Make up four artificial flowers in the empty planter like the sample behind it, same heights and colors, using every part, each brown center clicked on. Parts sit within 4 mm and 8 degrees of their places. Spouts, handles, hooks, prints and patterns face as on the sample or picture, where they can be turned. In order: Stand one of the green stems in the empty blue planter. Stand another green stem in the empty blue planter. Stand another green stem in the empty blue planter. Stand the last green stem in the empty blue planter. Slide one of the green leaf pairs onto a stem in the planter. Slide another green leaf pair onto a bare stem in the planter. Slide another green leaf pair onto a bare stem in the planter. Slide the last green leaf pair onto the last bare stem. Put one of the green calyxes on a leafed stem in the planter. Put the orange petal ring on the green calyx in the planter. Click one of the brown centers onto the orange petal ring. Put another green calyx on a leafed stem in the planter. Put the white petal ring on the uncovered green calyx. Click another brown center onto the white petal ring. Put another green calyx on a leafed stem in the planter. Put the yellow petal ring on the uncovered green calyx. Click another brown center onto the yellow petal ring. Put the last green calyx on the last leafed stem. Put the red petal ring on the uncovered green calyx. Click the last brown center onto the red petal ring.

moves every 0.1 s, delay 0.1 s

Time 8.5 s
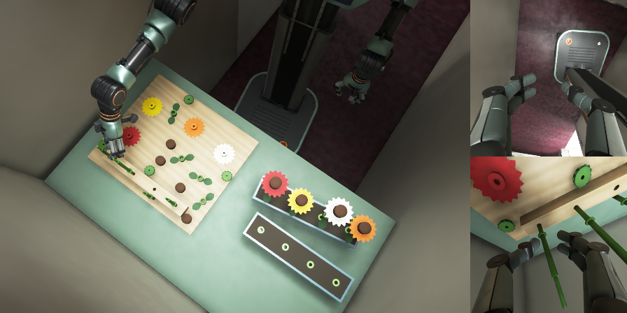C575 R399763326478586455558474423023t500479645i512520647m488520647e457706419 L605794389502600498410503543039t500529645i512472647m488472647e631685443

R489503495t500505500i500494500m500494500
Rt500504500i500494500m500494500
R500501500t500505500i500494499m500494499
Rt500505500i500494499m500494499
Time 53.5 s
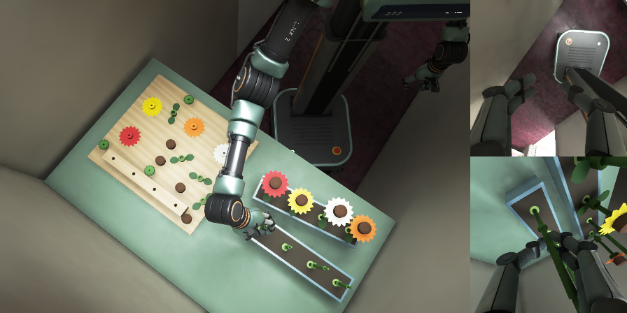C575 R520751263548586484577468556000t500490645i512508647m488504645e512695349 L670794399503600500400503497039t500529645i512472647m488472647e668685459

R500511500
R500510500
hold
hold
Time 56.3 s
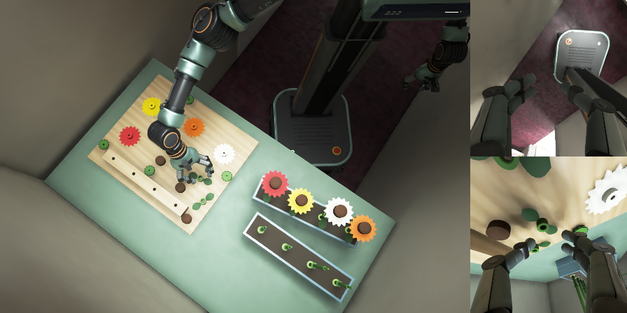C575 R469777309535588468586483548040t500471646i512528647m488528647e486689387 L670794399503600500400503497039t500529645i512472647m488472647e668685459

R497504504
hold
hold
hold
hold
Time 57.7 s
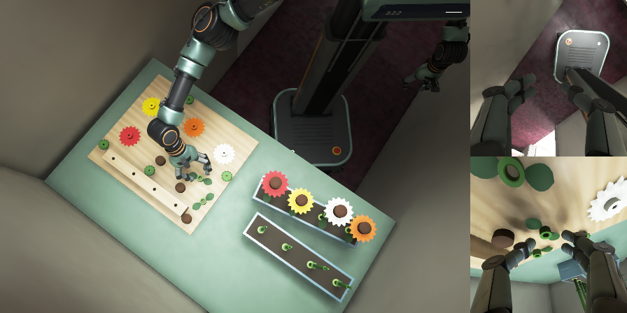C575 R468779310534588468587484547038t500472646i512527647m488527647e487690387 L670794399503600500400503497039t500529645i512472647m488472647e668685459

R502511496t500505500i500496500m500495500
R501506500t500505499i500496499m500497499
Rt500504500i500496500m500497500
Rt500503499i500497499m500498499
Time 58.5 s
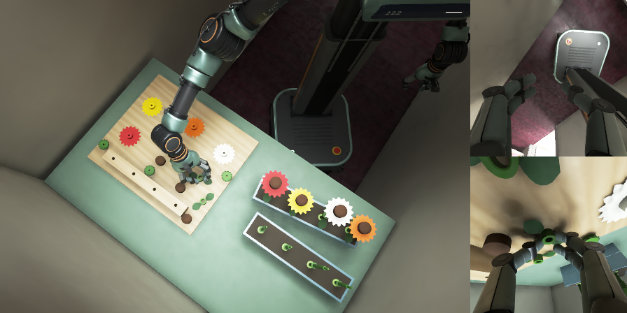C575 R469784307533588467587484546013t500485645i512516647m488513645e490693382 L670794399503600500400503497039t500529645i512472647m488472647e668685459

hold
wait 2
R500501500
R499501500
hold
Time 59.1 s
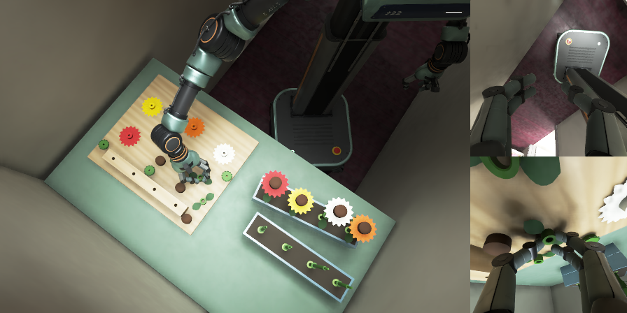C575 R469784307533588467587484546011t500486644i512516647m488511644e490693382 L670794399503600500400503497039t500529645i512472647m488472647e668685459

hold
hold
R500490500500501500500
R500479500500503500500
R501473499500509500500
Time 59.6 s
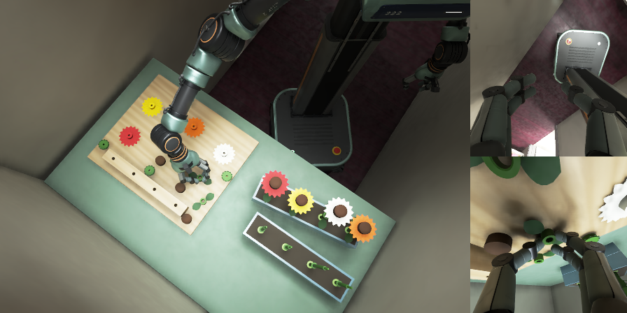C575 R469782307533588467588484546011t500486644i512516647m488511644e489692383 L670794399503600500400503497039t500529645i512472647m488472647e668685459

R504472498500515500500
R507471496500519499500
R509470493500520499500
R512470490500520499500
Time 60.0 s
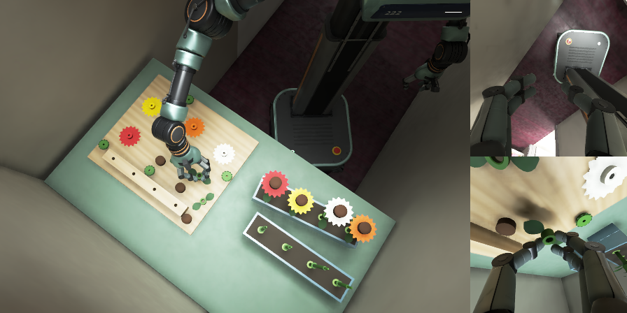C575 R470770306526589462595484528011t500486644i512516647m488511644e481683394 L670794399503600500400503497039t500529645i512472647m488472647e668685459

R513471488500520499500
R515472487501520499500
R517472486501521498500
R518472485500521498500
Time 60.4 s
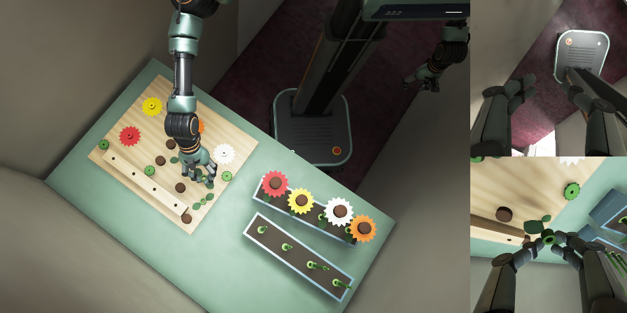C575 R475758302515589456599484501011t500486644i512516647m488511644e474671397 L670794399503600500400503497039t500529645i512472647m488472647e668685459

R520473484500520498500
R522474482500520499500
R522474480500520499500
R524474478500520499500
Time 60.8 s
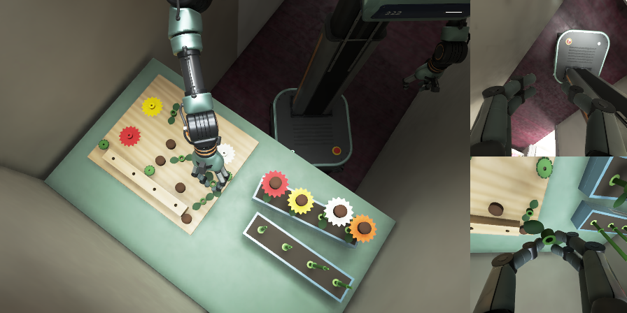C575 R483746295504589454594482472011t500486644i512516647m488511644e472666395 L670794399503600500400503497039t500529645i512472647m488472647e668685459

R526474477500520499500
R528475476500520499500
R530476474500520499500
R534476471500520499500
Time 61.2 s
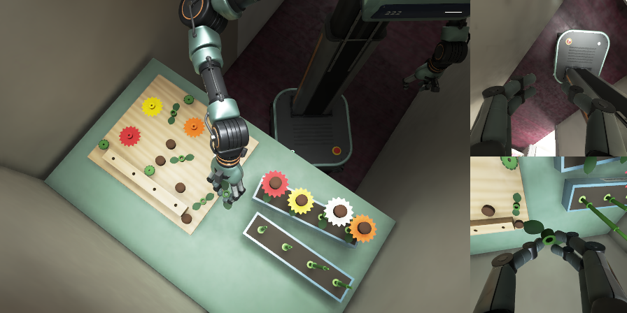C575 R493735286491589455582481446011t500486644i512516647m488511644e482684389 L670794399503600500400503497039t500529645i512472647m488472647e668685459

R537477470500519500500
R540478468500519500500
R543480467500519499500
R544482467500518499500
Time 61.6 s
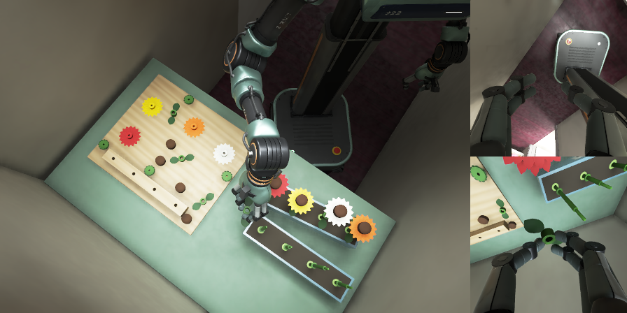C575 R508725273480589458564479426011t500486644i512516647m488511644e510704369 L670794399503600500400503497039t500529645i512472647m488472647e668685459

R544485467500516500500
R545488466500514500500
R546491466500513500500t500505499i500490496
R546493467500511500500
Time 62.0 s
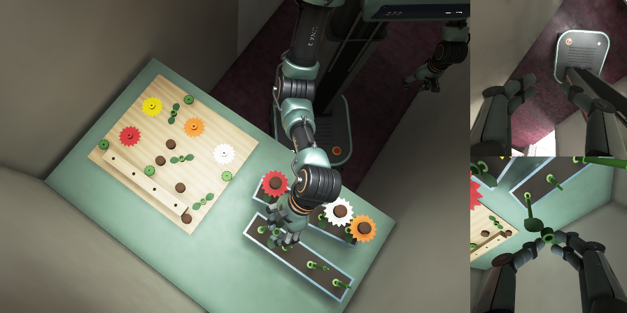C575 R526718259472589465544479413011t500486644i512516647m488511644e541704349 L670794399503600500400503497039t500529645i512472647m488472647e668685459

R545496469499510500500
R544500470499508500500
R538502474500506500500
R527503482500504500500
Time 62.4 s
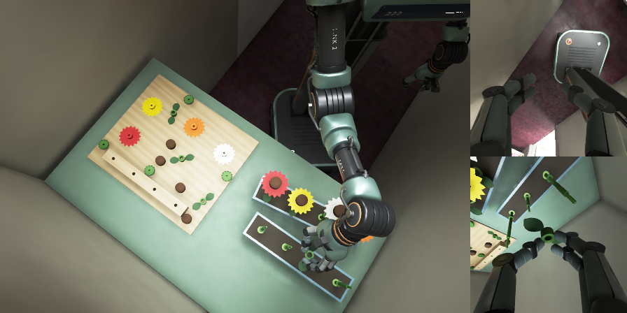C575 R545716245467589469530479407011t500485645i512516646m488511644e560694337 L670794399503600500400503497039t500529645i512472647m488472647e668685459

R515503491
R506502497
hold
hold
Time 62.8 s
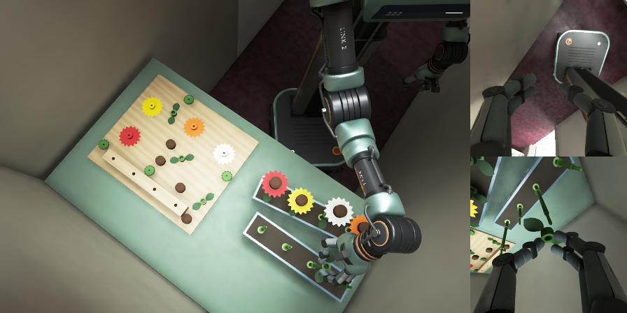C575 R554716240466589471527479406011t500485645i512516646m488511644e564688332 L670794399503600500400503497039t500529645i512472647m488472647e668685459

hold
hold
R500501501
hold
R500501501
hold
R500501501
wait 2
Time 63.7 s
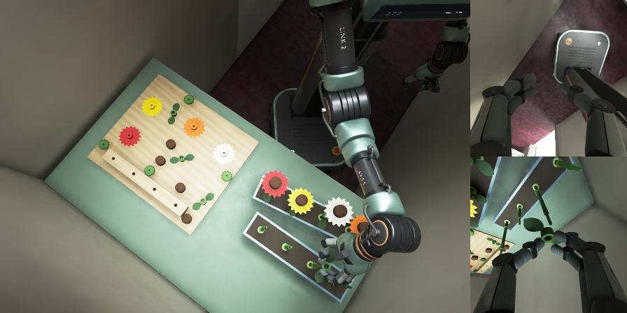C575 R554716240466589470527479406011t500485645i512516646m488511644e564688333 L670794399503600500400503497039t500529645i512472647m488472647e668685459

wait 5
R502501496500498500500
R505503492500495500500
R504506494
R501510498500498500500
R500514501
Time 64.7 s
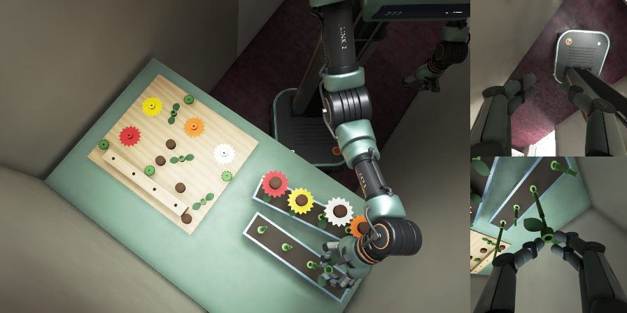C575 R555717237468589469531479407011t500485645i512516646m488511644e564687332 L670794399503600500400503497039t500529645i512472647m488472647e668685459

R499518501
R500520501
R500520501
R500518501
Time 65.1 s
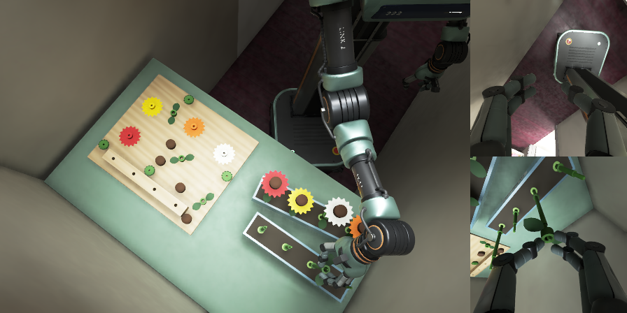C575 R555724237468589469532479407011t500485645i512516646m488511644e564688333 L670794399503600500400503497039t500529645i512472647m488472647e668685459

R500519501
R500526500
R500535501
R499540501
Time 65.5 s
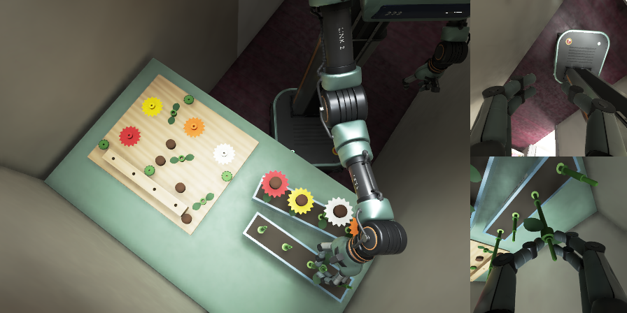C575 R555733237468589469531479407011t500485645i512516646m488511644e563690334 L670794399503600500400503497039t500529645i512472647m488472647e668685459

R500540500t500507497i500491497m500499500
R500539500
R500537501
R499526501
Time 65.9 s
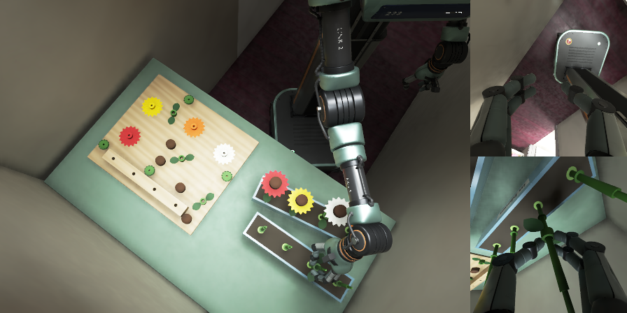C575 R555749237468589469531479407010t500485645i512516646m488510644e562690334 L670794399503600500400503497039t500529645i512472647m488472647e668685459

R499515501
R500506500
hold
hold
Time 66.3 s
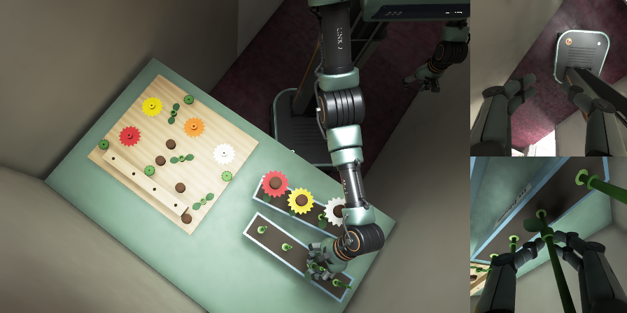C575 R555757238468589469532479407010t500485645i512516646m488510644e561689333 L670794399503600500400503497039t500529645i512472647m488472647e668685459

R500502500t500504499i500493498
Rt500501499i500498499
Rt500499500i500501500m500501500
Rt500498500i500502500m500502500
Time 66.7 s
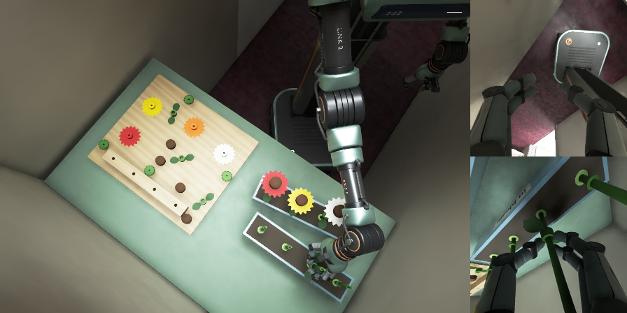C575 R555757238468589469532479407011t500485645i512516646m488510644e561689333 L670794399503600500400503497039t500529645i512472647m488472647e668685459

R499502500t500497500i500503500m500504500
R500500500t500496500i500504500m500505500
R505491502t500488500i500511500m500514501
R512479503i500509500m500514502
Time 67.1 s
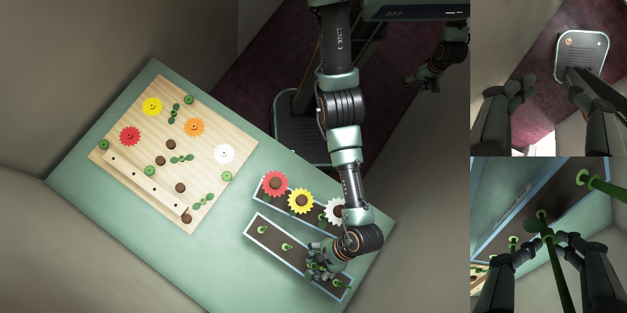C575 R555757238468589469531479407017t500482645i512520647m488513644e561689332 L670794399503600500400503497039t500529645i512472647m488472647e668685459

R518466504501500497500m500511502
R521455504502499495500m500506501
R519449507502499493500t500499501
R515448511503499491500
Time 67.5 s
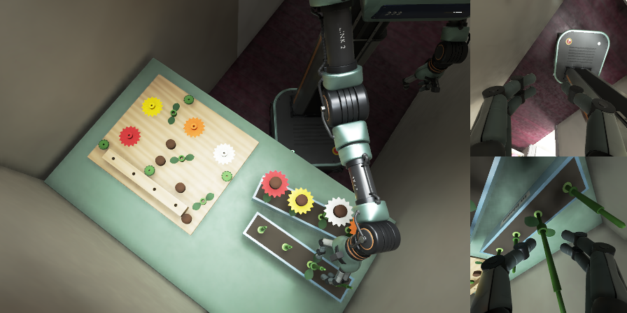C575 R562744239471591469531479407039t500471645i512528647m488527646e565690335 L670794399503600500400503497039t500529645i512472647m488472647e668685459

R507448517503500490500
R498452522502501490500
R485459529500502490500
R473469533499504491500
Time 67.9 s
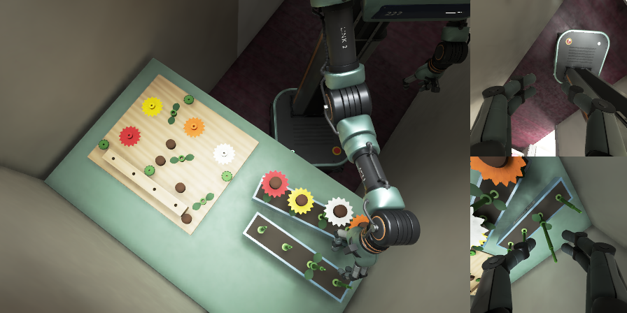C575 R566722245484595472529477407040t500471646i512529647m488528646e566692337 L670794399503600500400503497039t500529645i512472647m488472647e668685459

R462484534499506494500
R455495533498508497500
R452506531498509500500
R451511529498510502500
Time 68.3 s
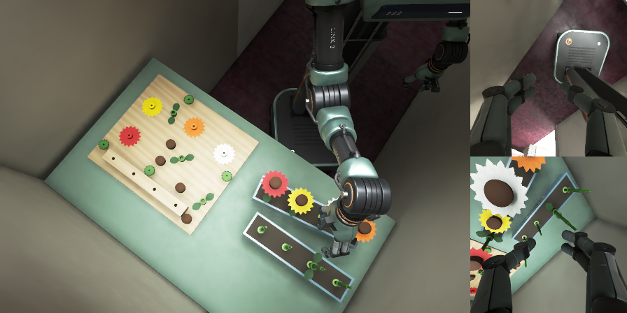C575 R552713259491595470519472406040t500471646i512529647m488528646e556700343 L670794399503600500400503497039t500529645i512472647m488472647e668685459

R452516527498511503500
R453519526498511504500
R454521524498511505500
R454522523498511506500
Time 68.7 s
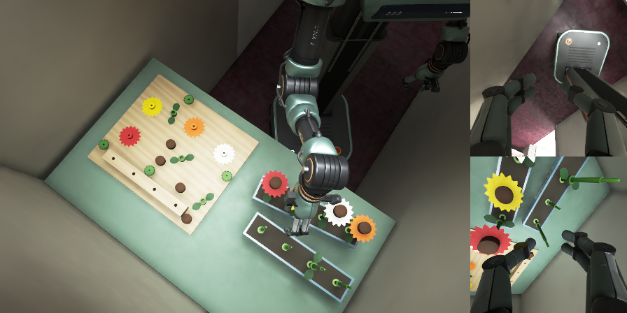C575 R531719270483594469506470405040t500471646i512529647m488528646e538708355 L670794399503600500400503497039t500529645i512472647m488472647e668685459

R454524524499510506500
R454526524499510506500
R456527523499510506500
R457527523500509506500
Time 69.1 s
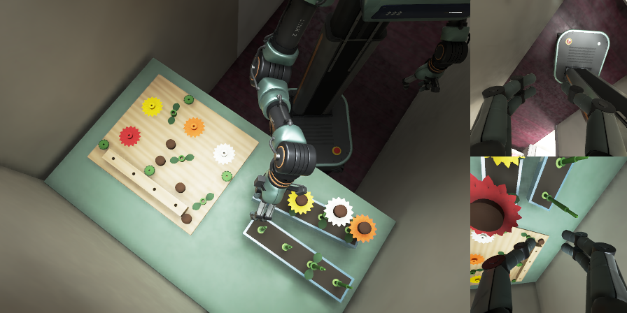C575 R511729280470591470494467406040t500471646i512529647m488528646e521709369 L670794399503600500400503497039t500529645i512472647m488472647e668685459

R458527523501509505500
R458529524501509505500
R458530525502509504500
R459530526502509503500
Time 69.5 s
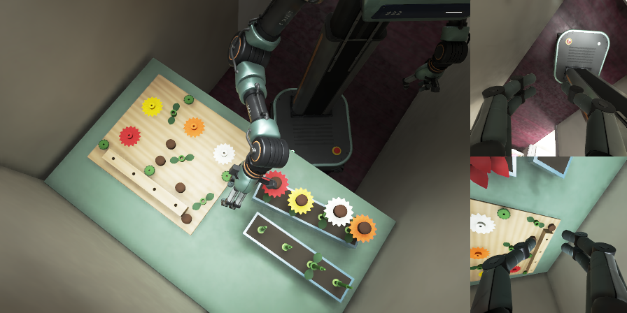C575 R493740290460588476484467407040t500471646i512529647m488528646e507706381 L670794399503600500400503497039t500529645i512472647m488472647e668685459

R460529526502509503500
R462530527503510503500
R463531529504510502500
R464531531505510501500
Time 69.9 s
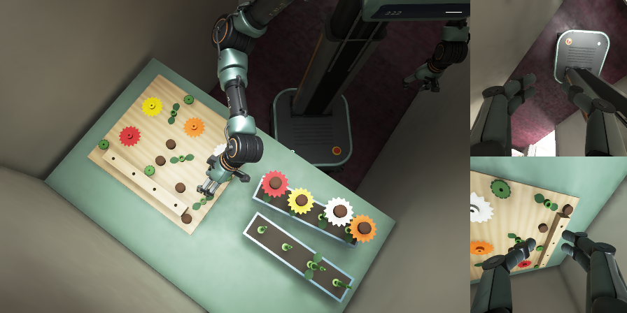C575 R476752301453587485473469409040t500471646i512529647m488528646e497700389 L670794399503600500400503497039t500529645i512472647m488472647e668685459

R467531532505510500500
R470533534506511499500
R476534532506510499500
R481533530507509499500
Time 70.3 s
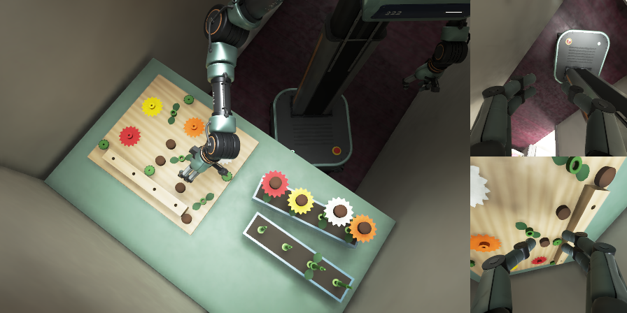C575 R461765315452588499459476412040t500471646i512529647m488528646e493697393 L670794399503600500400503497039t500529645i512472647m488472647e668685459

R488527522505506499500
R494519513503503499500
R498512506501501499500
R499507503
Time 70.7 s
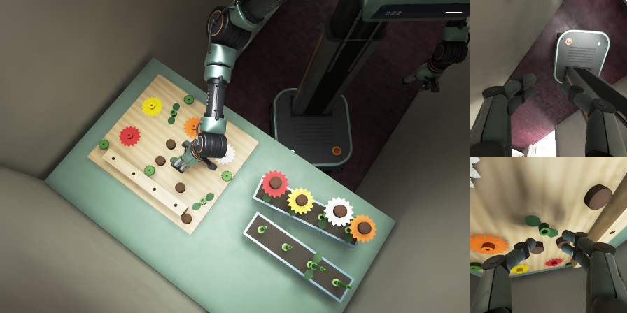C575 R455777325454588509451483415040t500471646i512529647m488528646e495698393 L670794399503600500400503497039t500529645i512472647m488472647e668685459

hold
hold
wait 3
R501500499
hold
